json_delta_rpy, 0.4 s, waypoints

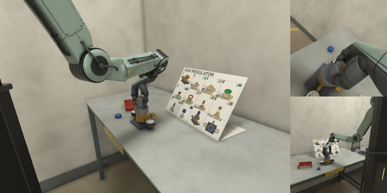R 318 463 927, -1 -1 -100, -67 75 0, 35, tips 19 27 149, 31 81 150, 8 81 150, -13 51 68. Base. Camera 365 -385 1235, -3 95 -31, 100 1 -6

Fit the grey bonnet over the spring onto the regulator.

{"arm": {"position": {"x": 0.1, "y": 0.5, "z": 0.9}, "rotation": {"roll": 0.3, "pitch": -0.2, "yaw": -35.9}, "grip": 0.17, "thumb": {"thumb_x": 4.0, "thumb_y": 26.0, "thumb_z": -7.0}, "index": {"index_x": -2.1, "index_y": -12.2, "index_z": -3.2}, "middle": {"middle_x": 0.3, "middle_y": -11.5, "middle_z": -4.2}, "ring": {"ring_x": 0.0, "ring_y": -0.8, "ring_z": 0.4}}, "base": {"forward": 0.1, "left": 0.0, "turn_left": 0.0}}
